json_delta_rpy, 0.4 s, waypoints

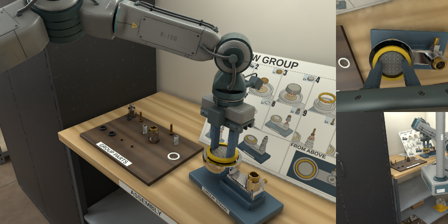R 687 38 105, -1 -1 -100, 40 -92 1, 36. Camera 412 -429 468, 26 85 -45, 96 -29 0

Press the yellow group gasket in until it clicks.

{"arm": {"position": {"x": 0.0, "y": 0.2, "z": -0.5}, "rotation": {"roll": 0.1, "pitch": -0.1, "yaw": 0.0}, "grip": 0.24}}
